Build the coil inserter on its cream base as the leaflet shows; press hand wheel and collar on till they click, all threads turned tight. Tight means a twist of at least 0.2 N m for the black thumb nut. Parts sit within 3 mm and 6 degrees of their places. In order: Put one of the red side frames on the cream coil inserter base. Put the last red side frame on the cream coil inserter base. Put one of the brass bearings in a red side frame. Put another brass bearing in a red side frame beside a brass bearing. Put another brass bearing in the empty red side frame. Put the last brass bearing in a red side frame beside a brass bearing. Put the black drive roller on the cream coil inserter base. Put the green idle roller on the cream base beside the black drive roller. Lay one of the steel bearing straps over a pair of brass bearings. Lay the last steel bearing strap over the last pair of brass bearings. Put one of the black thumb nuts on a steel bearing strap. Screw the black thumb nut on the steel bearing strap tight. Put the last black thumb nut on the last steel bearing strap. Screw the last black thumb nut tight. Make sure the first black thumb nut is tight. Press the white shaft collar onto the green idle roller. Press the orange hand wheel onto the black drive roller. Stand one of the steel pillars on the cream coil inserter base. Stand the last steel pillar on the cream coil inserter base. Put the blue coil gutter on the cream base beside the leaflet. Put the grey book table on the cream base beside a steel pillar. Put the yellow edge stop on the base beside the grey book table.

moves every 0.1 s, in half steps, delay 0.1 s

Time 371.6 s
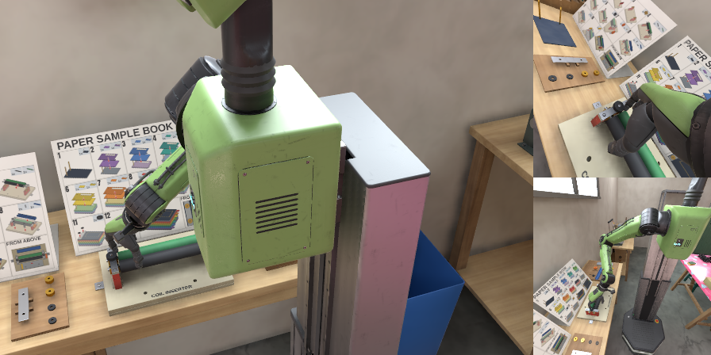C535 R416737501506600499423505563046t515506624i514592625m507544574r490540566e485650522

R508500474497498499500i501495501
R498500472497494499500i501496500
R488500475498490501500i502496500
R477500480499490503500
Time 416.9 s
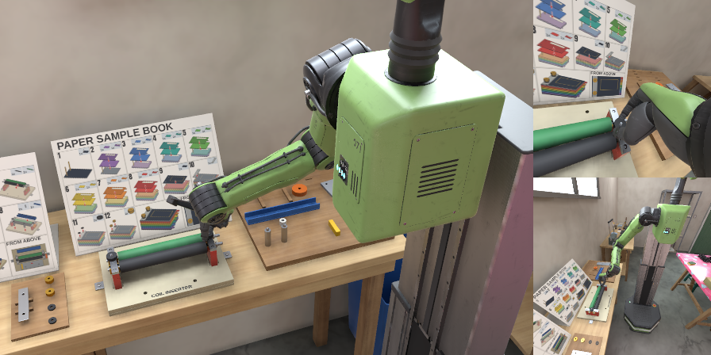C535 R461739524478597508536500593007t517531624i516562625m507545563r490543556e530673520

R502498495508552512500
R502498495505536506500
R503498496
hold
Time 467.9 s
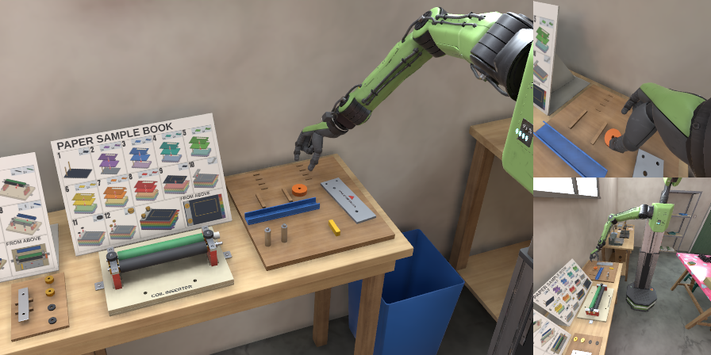C535 R526732593467590470450510586035t515512625i515581625m506544574r490540566e599631574

hold
hold
hold
hold
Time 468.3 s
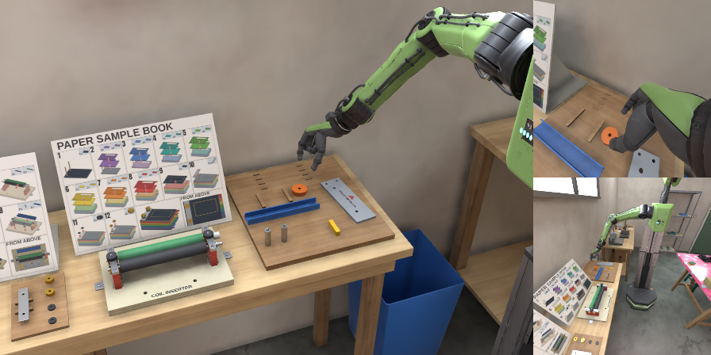C535 R525732593468590470449511586035t515512625i515581625m506544574r490540566e600631574

hold
hold
hold
hold
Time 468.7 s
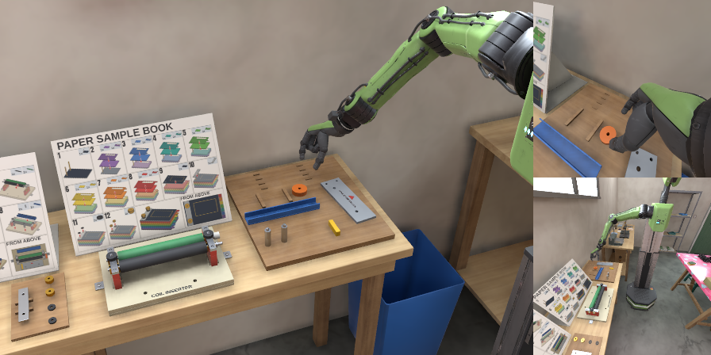C535 R527732593468590470450510586035t515512625i515581625m506544574r490540566e600631574

hold
R497508504503500505500
R488522503504500509500
R481540498504500513500
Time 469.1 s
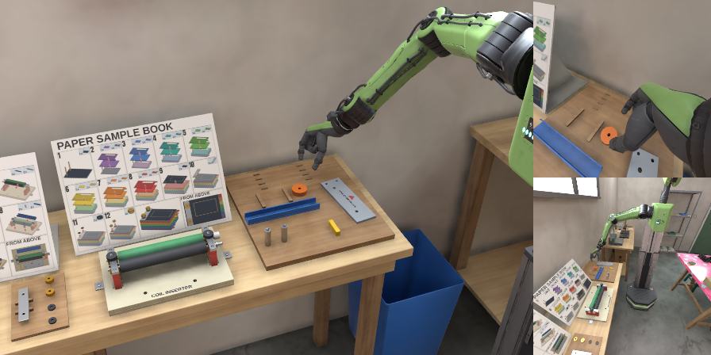C535 R527732593468590470449510586035t515512625i515581625m506544574r490540566e601632574

R478556491504500513500
R481566483505500511500
R485568478503500507500
R490558485
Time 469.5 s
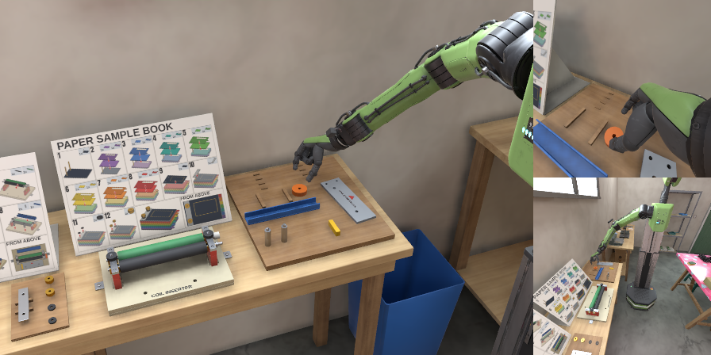C535 R523743592460587473449503586035t515512625i515581625m506544574r490540566e605651566

R495546494502500504500
R498532501
R500520500
R500510500
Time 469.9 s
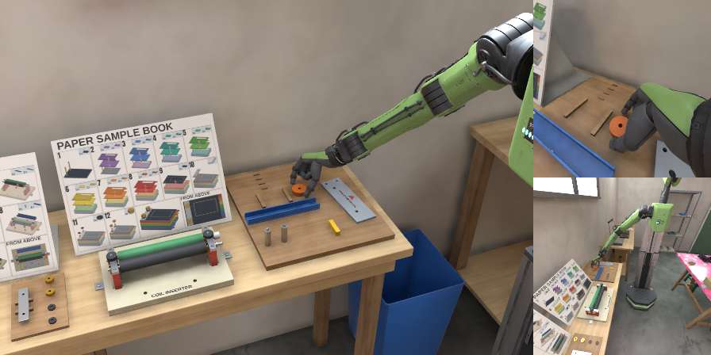C535 R521753590457587474448500586035t515512625i515581625m506544574r490540566e602663557

hold
R500502500
hold
Rt499506500i500496500
Rt499507500i500495500
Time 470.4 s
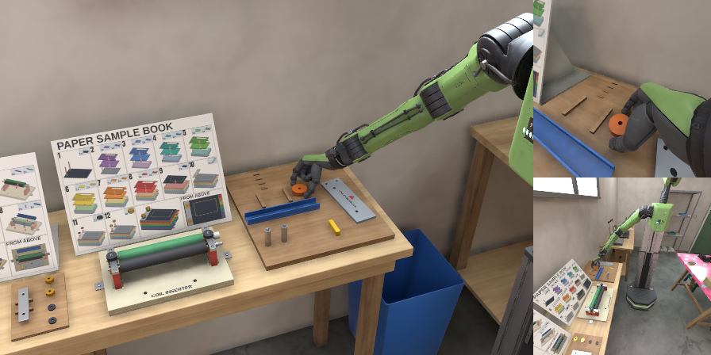C535 R521754590457587474448500586034t516513625i515581625m506544574r490540566e602664556

Ri500495500
Rt499505500i500495500
Rt499504500i500495500
Rt499504500i500495500
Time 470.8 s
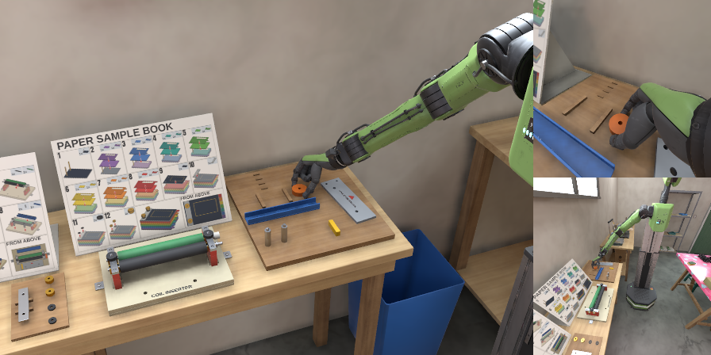C535 R521754590457587474448500586027t516518625i515575625m506544574r490540566e602664556

Rt499505499i500495500
Rt499506499i500498500
Rt500516497i502485497m500500499r500500499
Rt502531491i504471490m500500497r500500497
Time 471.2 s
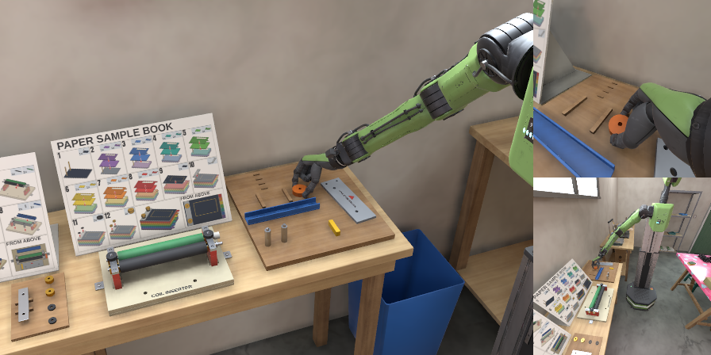C535 R521754590457587474448500586023t516519625i515572626m506544574r490540566e602664556

Rt503543483i506459481
R500496500m500500497r500500497
R499488503499502498500t504543482i506459481m500500497r500500497
R499472516501504497500t504540484i506462483m500500497
